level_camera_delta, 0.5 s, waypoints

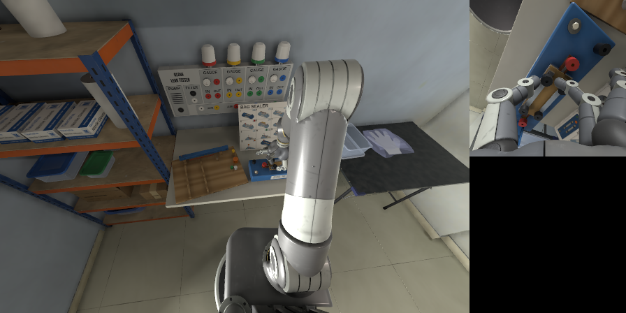R 226 733 515, 0 100 1, -60 -1 80, 27, tips 0 -27 176, 30 115 164, 0 23 178, -30 115 165. Base. Camera 1684, 0 79 61, 100 0 0

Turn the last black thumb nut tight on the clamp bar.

R500498500500430500504t500498500i500509494m500502500r500509493 B500500500
